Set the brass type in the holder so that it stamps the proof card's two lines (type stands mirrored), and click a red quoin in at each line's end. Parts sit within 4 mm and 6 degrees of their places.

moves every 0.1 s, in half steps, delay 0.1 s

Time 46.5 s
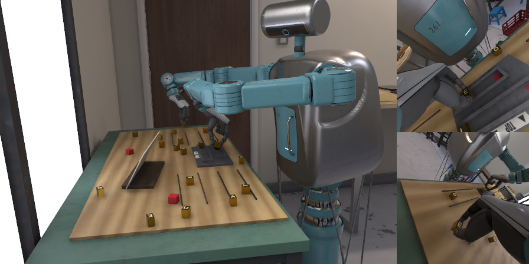C514 R476583658500600500555500417009t515529624i515561625m507545563e527530664 L512584564487599497402487486009t516470624i516438625m507455563e518533500

L493508502502500482500
L492508504502500482500
L495506503502500488500
L497508503500500494500
hold
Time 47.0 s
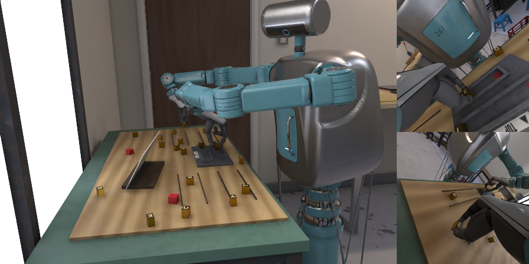C514 R476583658500600500555500417009t515529624i515561625m507545563e527530664 L511585564501600499401500485009t517470624i515438625m507455563e519536504

hold
hold
L498500499
L498490499
L501482498499500508500t498490497
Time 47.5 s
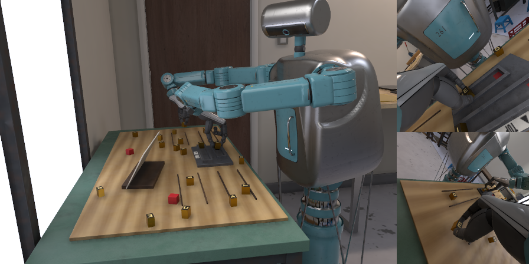C514 R476583658500600500555500417009t515529624i515561625m507545563e527530664 L511585564501600499401501485009t517470624i515437625m507455563e519536504

L503474497499500516500e494470479
L504476495498500520500
L502482494498500518500
L501490498500500513500
L501494498
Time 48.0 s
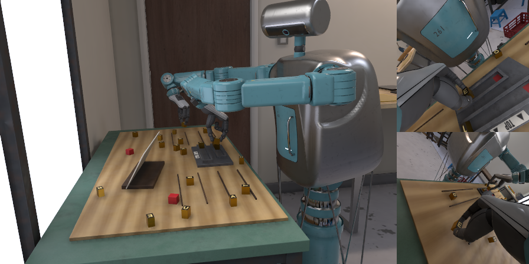C514 R476583658500600500555500417009t515529624i515561625m507545563e527530664 L511580563487599497402487485009t515470624i515438625m507455563e518530499

L500496500
hold
hold
hold
hold
L500508500498504499500
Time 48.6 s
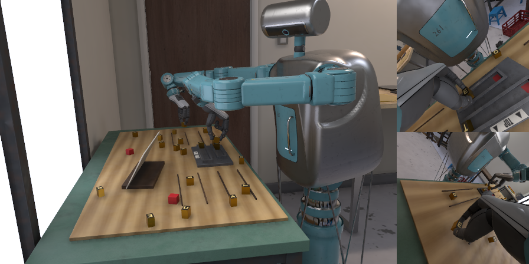C514 R476583658500600500555500417009t515529624i515561625m507545563e527530664 L511579563486599498402486485009t515470624i515438625m507455563e518529499

L500514500496506499500
L500516500496504499500
L499514502498502499500
L502512501
L506508502
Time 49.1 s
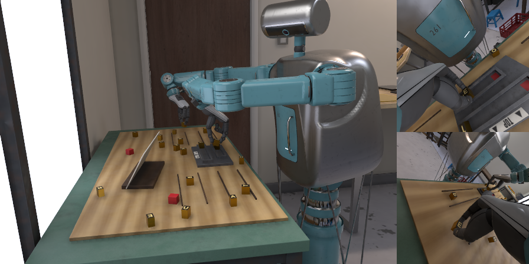C514 R476583658500600500555500417009t515529624i515561625m507545563e527530664 L511582563487599496402486489009t515470624i515438625m507455563e518531501

L506506500
L504506499
L500506500501500492500
L495506503503500484500
L492508504502500482500
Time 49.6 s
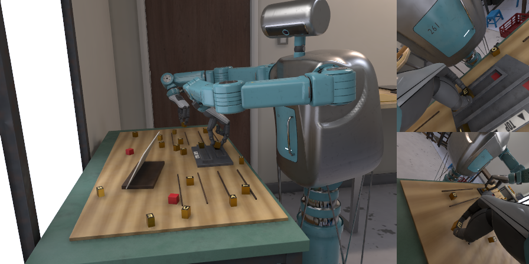C514 R476583658500600500555500417009t515529624i515561625m507545563e527530664 L512584563489599496401488489009t515470624i515438625m507455563e518533502

L493508502501500484500
L495506503502500488500
L495508503501500492500
hold
hold
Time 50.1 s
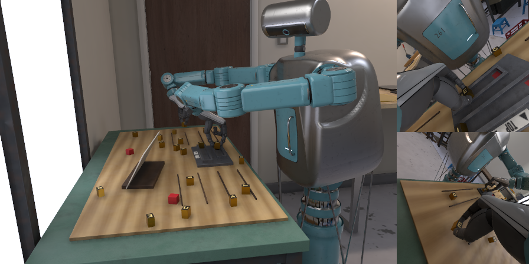C514 R476583658500600500555500417009t515529624i515561625m507545563e527530664 L511585564502600498401502489009t516469624i515437625m507455563e519536506

hold
L500500500
hold
hold
hold
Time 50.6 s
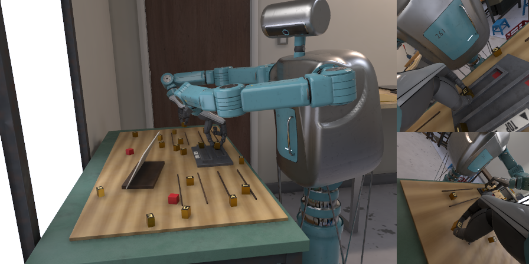C514 R476583658500600500555500417009t515529624i515561625m507545563e527530664 L511585564502600497401502489009t516469624i515437625m507455563e519536506

L500500500
hold
hold
hold
R504486487500496500500 Lt500493499i501509498
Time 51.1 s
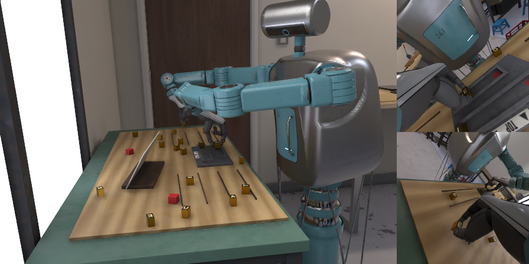C514 R476583658500600500555500417009t515529624i515561625m507545563e527530664 L511585564502600497401502489009t516469624i515437625m507455563e519536506

R508474469502490501500 Lt500498500i500503500
R512472445501480503500 L499504502t500501500i500499500
R517478421503472503500 L497504501i500499500
R521488402503466503500 L497490497t500502499i500499499e497486495
R526494388503462503500e489494490 L496474486500496500500t500503500i500498500e494470481
